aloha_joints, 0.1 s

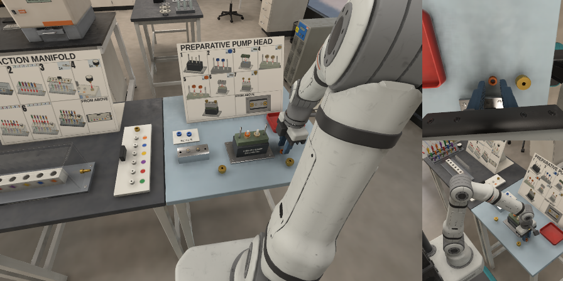R joints 26 12 124 -1 43 -118, 425 -180 880, 0 -1 -100, -100 -4 0, 27. Torso joints 393. Camera 2 139 1423, 67 -9 -74, -14 -99 0
[0.454, 0.216, 2.166, -0.011, 0.753, -2.055, 0.24, 0.393]

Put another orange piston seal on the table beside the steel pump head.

[0.437, 0.137, 2.116, -0.009, 0.883, -2.040, 0.24, 0.393]
